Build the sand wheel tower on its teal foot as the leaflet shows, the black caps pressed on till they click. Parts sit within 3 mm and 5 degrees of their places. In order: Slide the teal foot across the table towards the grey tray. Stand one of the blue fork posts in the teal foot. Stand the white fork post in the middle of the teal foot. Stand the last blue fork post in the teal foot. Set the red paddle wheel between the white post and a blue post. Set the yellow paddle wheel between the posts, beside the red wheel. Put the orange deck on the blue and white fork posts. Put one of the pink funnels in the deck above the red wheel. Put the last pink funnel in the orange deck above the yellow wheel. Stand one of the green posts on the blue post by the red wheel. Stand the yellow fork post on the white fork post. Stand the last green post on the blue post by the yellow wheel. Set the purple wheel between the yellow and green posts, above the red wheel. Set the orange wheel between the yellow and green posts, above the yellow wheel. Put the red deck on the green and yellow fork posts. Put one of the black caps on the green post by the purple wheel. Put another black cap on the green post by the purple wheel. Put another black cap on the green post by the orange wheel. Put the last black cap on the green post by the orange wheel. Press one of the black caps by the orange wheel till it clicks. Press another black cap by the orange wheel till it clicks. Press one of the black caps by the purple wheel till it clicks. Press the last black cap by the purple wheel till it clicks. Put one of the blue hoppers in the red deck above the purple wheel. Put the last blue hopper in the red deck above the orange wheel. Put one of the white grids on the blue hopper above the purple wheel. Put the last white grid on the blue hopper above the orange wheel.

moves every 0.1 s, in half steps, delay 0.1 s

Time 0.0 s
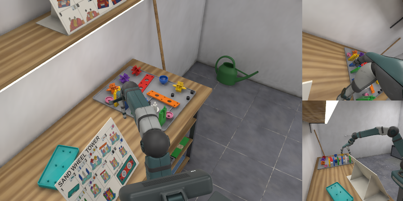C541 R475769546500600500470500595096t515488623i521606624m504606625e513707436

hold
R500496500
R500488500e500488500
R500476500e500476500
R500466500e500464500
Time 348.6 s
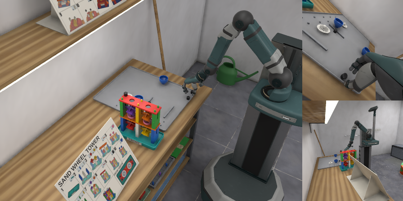C541 R572815637506600496417507555032t515524624i521571625m504570626e619678610

hold
R496512495500500500500
R491526493501498502500
R491534495
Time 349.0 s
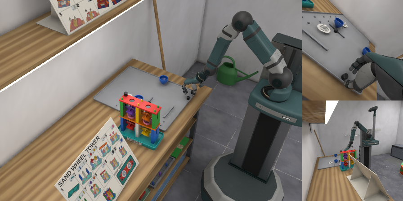C541 R571817636506600496417507555032t515524624i521571625m504570626e618678610

R497532497
R501520497
hold
hold
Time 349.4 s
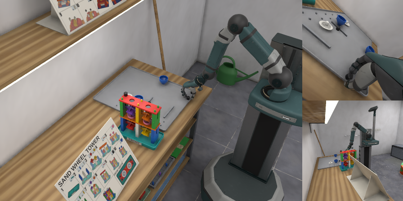C541 R570822635505600496416506555032t515524624i521571625m504570626e614683611

R500500500
Rt500506500i500495500m500494500
hold
Ri500495500m500494500
Rt500505500i500494500m500494500
Ri500495500m500494500
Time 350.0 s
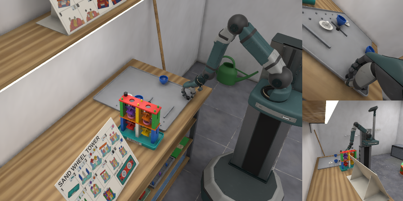C541 R570822635505600496416506555021t515529624i521565626m504564626e614683612

Rt500504500i500494500m500494500
Rt500500499i500494500m500499499
Ri500494500
Rt500505499i500498499m500497499
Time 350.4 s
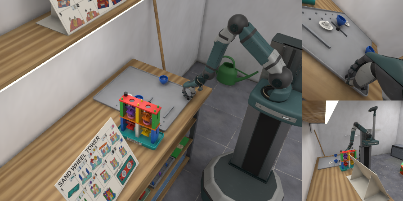C541 R570822635505600496416506555015t515530624i521559626m504560626e614683611

Rt501510498i499497498m500495499
R500498500t501509498i499499498m500496499
R498480501t501509498i499497499
R493460505i500496499
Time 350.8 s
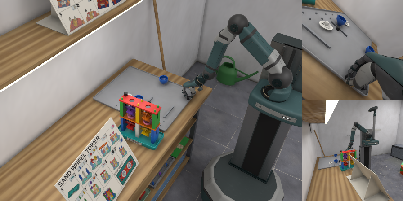C541 R570822635505600496416506555013t515531624i521559625m504559626e614683611

R479442513t500508498m501496498
R463436521i500494498
R449430529
R443426534m500495498
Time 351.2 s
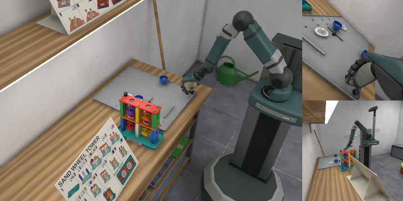C541 R566811638505600497416506555013t516532624i521560625m504559626e619676608

R438422538
R436422539
R437424537
R437422537500498500500
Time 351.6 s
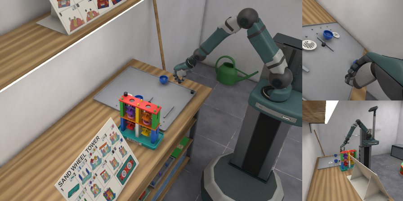C541 R553795646505600496416507554012t516532624i521559625m504559626e623672606

R438422538
R438424538
R438424538
R435424537
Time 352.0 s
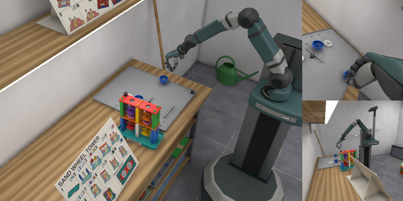C541 R540779654506600496416507554012t516532624i521559625m504559626e623672605

R437424537
R437426537
R440426538
R445432534
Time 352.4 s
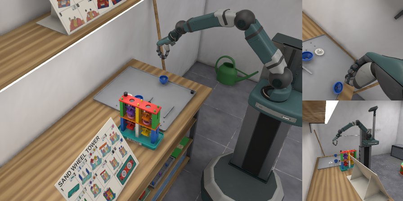C541 R526763662506600496416507554012t516532624i521559625m504559626e619676607

R459448526
R470464517
R484482509
hold
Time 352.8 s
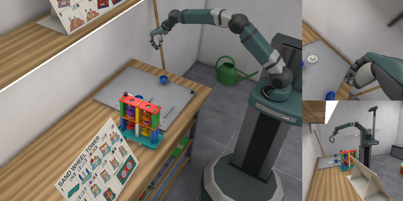C541 R517751668506600496416507554012t516532624i521559625m504559626e614683611

Rt499508498i500496499
hold
B501500501
B508500508
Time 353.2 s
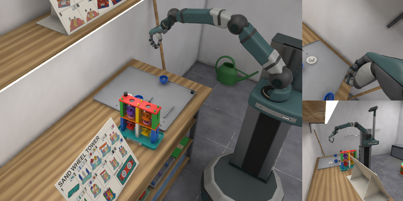C541 R516751668506600496416507554013t515532624i522559625m504559626e614683611

Rt499509498m501494498 B521500522
R498498494 B536501538
R496500491502498499500i499495498 B548502551
Rm500494497 B556503559
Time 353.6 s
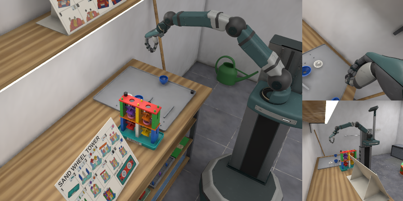C541 R508750652506600496413507549013t515532625i522559625m504559626e608683600

Rt500510497 B560503562
R500498500 B560503562
Rt500511497 B556503558
B548503550
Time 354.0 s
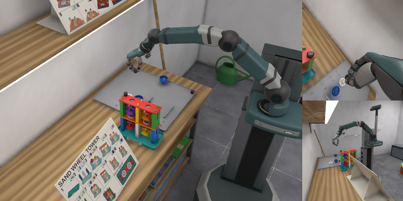C541 R486751598506600498405507532012t515531625i521559625m504559625e595683566

B535502536
R502500504 B521501520
R502500508
hold
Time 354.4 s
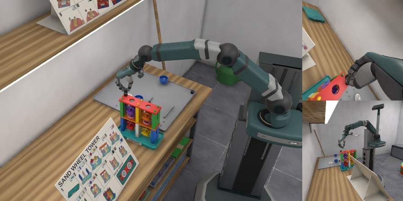C541 R478751562507600499402507520012t515532625i521559625m504559625e589683543

hold
hold
hold
hold
